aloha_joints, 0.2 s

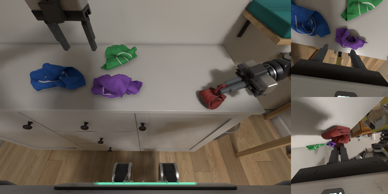R joints 90 75 -114 90 159 -74 70, 377 -266 855, -14 90 -42, -99 -15 0, 8. L joints 123 43 -110 101 114 -90 52, 434 190 982, 0 0 -100, -2 -100 0, 70. Torso joints 313. Base. Head 0 54. Camera 113 0 1176, 58 0 -81, 0 -100 0
[2.141, 0.746, -1.912, 1.754, 1.982, -1.563, 0.910, 0.64, 1.572, 1.302, -1.986, 1.574, 2.781, -1.299, 1.230, 0.07, 0.313, 0.000, 0.000, 0.000, 0.000, 0.948]

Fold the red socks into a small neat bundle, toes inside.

[2.141, 0.747, -1.912, 1.754, 1.982, -1.563, 0.909, 0.64, 1.559, 1.298, -1.988, 1.555, 2.783, -1.308, 1.211, 0.06, 0.313, 0.000, 0.000, 0.000, 0.001, 0.948]
